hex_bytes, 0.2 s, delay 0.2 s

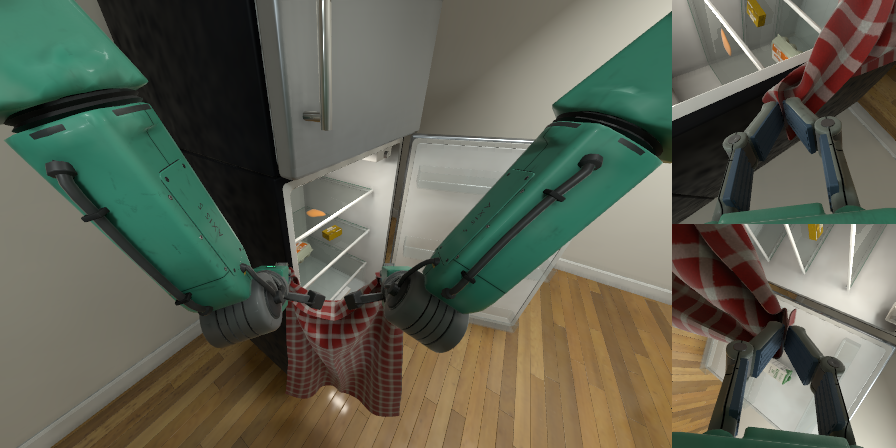R 109 359 357, 1 57 82, 0 -82 57, 3. L -112 358 358, 0 57 82, 0 82 -57, 3. Base. Head 0 32. Camera 1255, 0 53 85, 100 0 0

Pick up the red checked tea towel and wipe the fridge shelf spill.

7FC800800800800800FFF804800800800800800FFF8BD4BB926800800
